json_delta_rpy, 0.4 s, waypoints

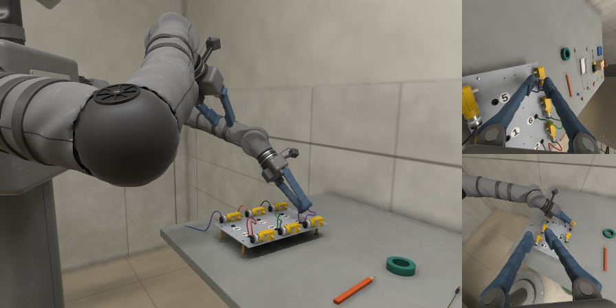R 471 59 353, 39 68 -61, 87 -50 0, 26. L 712 154 92, 51 -49 -71, 3 -81 58, 18. Camera 441 -742 402, 6 98 -17, 100 -7 0

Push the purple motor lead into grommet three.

{"right": {"position": {"x": -0.1, "y": -0.1, "z": 0.0}, "rotation": {"roll": 0.0, "pitch": -0.3, "yaw": 0.1}}, "left": {"position": {"x": 1.9, "y": -2.1, "z": -2.0}, "rotation": {"roll": 0.0, "pitch": -0.1, "yaw": 0.1}, "grip": 0.00}}
